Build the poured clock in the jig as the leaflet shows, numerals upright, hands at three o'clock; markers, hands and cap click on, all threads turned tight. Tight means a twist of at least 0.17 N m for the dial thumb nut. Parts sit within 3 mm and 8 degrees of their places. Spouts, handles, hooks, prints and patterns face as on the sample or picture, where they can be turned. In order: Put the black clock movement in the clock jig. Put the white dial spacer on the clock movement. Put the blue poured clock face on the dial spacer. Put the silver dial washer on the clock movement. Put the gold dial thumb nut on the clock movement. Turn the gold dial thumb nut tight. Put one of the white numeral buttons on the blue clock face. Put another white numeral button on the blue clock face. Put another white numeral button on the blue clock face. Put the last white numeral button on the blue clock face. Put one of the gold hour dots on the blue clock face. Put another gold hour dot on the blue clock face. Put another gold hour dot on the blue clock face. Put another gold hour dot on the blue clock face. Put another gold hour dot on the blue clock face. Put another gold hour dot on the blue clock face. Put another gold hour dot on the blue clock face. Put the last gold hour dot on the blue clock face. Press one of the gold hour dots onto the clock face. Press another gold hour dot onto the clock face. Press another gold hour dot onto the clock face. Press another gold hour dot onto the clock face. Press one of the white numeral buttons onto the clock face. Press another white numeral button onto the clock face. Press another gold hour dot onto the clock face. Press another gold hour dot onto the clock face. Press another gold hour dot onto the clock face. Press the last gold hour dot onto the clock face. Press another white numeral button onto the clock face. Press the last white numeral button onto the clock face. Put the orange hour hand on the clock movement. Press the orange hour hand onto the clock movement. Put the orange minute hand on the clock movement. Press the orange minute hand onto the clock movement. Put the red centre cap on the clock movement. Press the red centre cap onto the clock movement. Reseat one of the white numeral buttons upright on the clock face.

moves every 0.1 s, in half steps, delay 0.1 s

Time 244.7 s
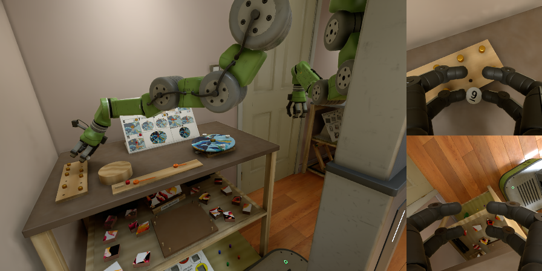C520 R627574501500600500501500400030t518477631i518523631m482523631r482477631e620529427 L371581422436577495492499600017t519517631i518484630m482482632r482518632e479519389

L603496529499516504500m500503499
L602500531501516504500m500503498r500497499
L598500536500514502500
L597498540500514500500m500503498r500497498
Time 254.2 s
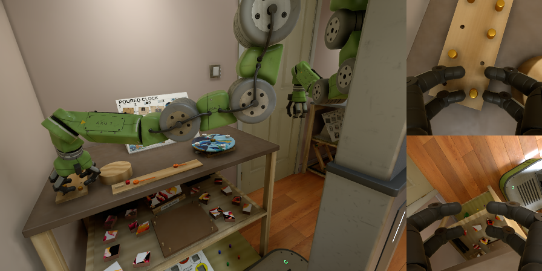C520 R627574501500600500501500400030t518477631i518523631m482523631r482477631e620529427 L389589382468590530568500574023t519520631i518481630m482481630r482520630e486531361

hold
hold
Lt500496500i500503500m500502500r500498500
Lt500494500i500505500m500505500r500495500
Lt500494500
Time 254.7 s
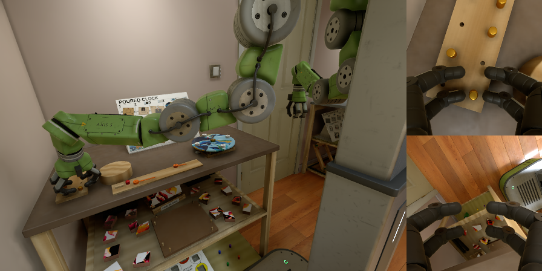C520 R627574501500600500501500400030t518477631i518523631m482523631r482477631e620529427 L389591382468590530568500574023t519520631i518481630m482481630r482520630e486531361

Lt500496500i500505500m500505500r500496500
Lt500497500i500504500m500504500r500496500
Lt500500499i500504499m500504499r500496499
Lt500493495i500513493m500513493r500487493
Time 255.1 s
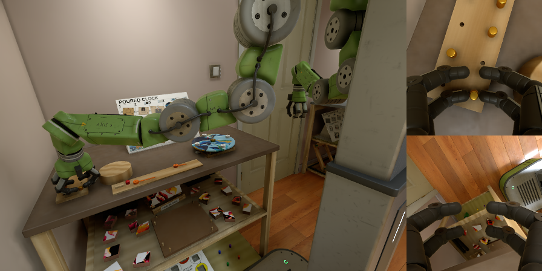C520 R627574501500600500501500400030t518477631i518523631m482523631r482477631e620529427 L389591382468590530568500574010t519513631i518487630m482486630r482514630e486531361

Lt500488491i500520486m500521486r500479486
Lt500488492i500518487m500520486
L502486500t500504504i500493505m500500501r500499501
L502470500
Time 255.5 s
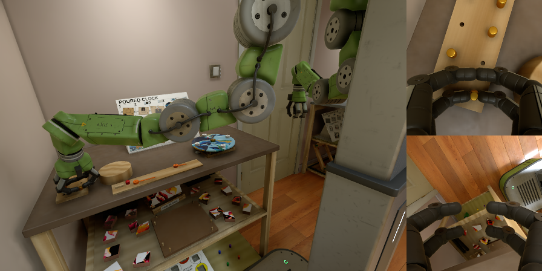C520 R627574501500600500501500400030t518477631i518523631m482523631r482477631e620529427 L389591382468590530568500574000t519507626i518496626m482488630r482512629e486531361

L502450500t500505504i500492504
L509436503500502498500i500495502
L530444522495508495500r500498500
L551460543493514491500m500502500
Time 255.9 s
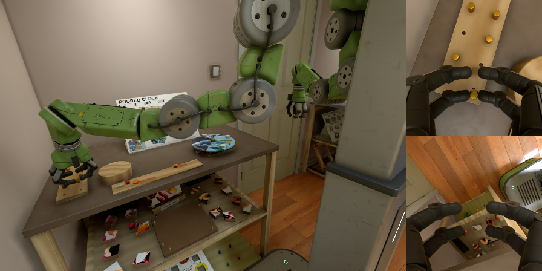C520 R627574501500600500501500400030t518477631i518523631m482523631r482477631e620529426 L389581382468590530568500573007t519512630i518489630m482487631r482513631e486528361

L569480558488520490500
L578494565486522488500r500497499
L583500568486522488500
L583502568486524488500t500499500m500503499
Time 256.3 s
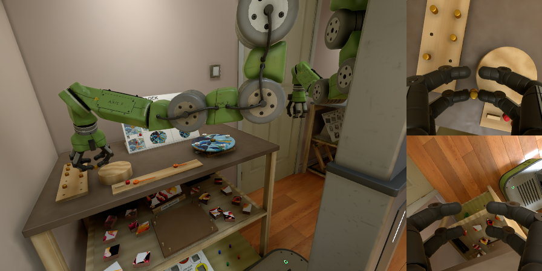C520 R627574501500600500501500400030t518477631i518523631m482523631r482477631e620529427 L402576394478594525577501564009t519512630i518488631m482487632r482513632e492526366

Re500498500 L583502568486524488500e528502526
L583502568488524490500m500503498r500497498
L583502568489526492500m500503498
L583502568491526493500
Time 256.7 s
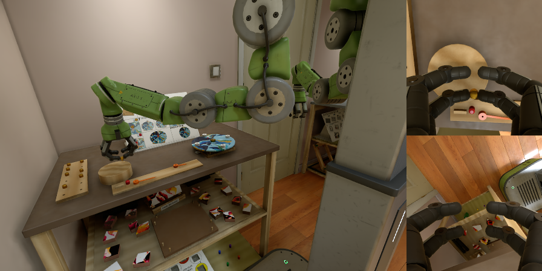C520 R627574501500600500501500400030t518477631i518523631m482523631r482477631e620528426 L420577408488598518587501550008t519511630i518488631m482487632r482513632e500527372

L585502568493528495500m500504498r500497498
L585502566493528495500
L585500566495528497500m500504498
L585500566500530498500
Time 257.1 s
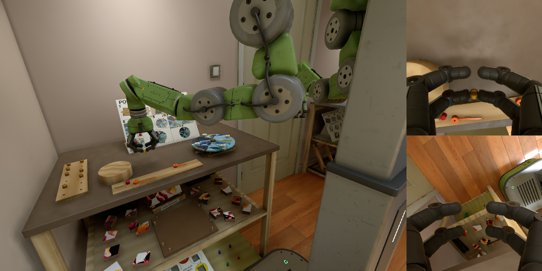C520 R627574501500600500501500400030t518477631i518523631m482523631r482477631e620528426 L438577423495599513595501531008t519511630i518488631m482487631r482512631e507526376

L582500565502530498500r500496498
L582500565502530498500m500504497
L582498565504530499500
L582498563506530499500
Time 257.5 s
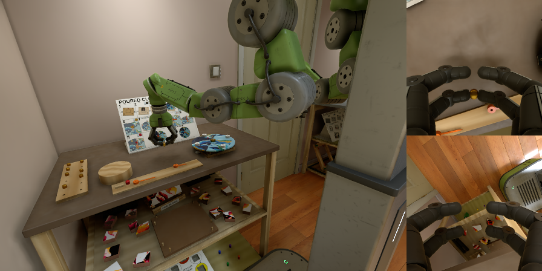C520 R627574501500600500501500400030t518477631i518523631m482523631r482477631e620528426 L456577438498599514600500510008t519511630i518488631m482488631r482512631e514526378

L582498563508528499500m500504498
L584500562510528499500
L582498563512530496500
L582496563514530496500m500505498
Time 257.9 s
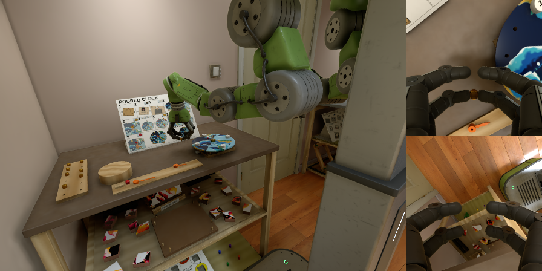C520 R627574501500600500501500400030t518477631i518523631m482523631r482477631e620528426 L474577452501598518599501488008t519511630i518488631m482488630r482512631e519527379

L582496563517528493500
L582496561519528493500r500495497
L582496561519528493500
L580496561517528491500
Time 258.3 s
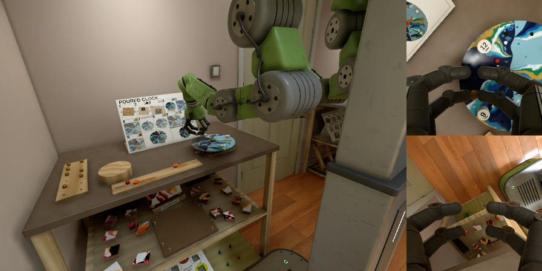C520 R627574501500600500501500400030t518477631i518523631m482523631r482477631e620528426 L492576466510596528594500466008t519511630i518488631m482488630r482512631e522528381

L573498558517528491500r500495498
L564504549515524492500
L541514528511514494500m500505498
L516518512506506497500
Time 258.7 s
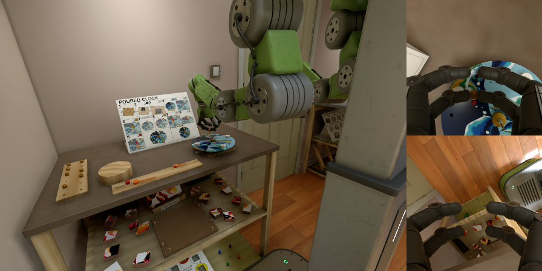C520 R627574501500600500501500400030t518477631i518523631m482523631r482477631e620528426 L509577479521591535586500448008t519511630i518488631m482488630r482512631e523529386

L504514501502502498500
hold
hold
hold
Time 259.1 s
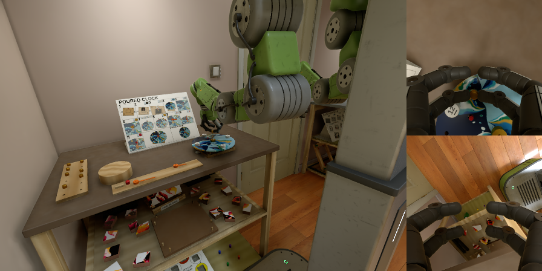C520 R627574501500600500501500400030t518477631i518523631m482523631r482477631e620528426 L511579481524590537584500446008t519511630i518488631m482488631r482512631e524531386

hold
Lm500506498
hold
L497500496
Lr500494497
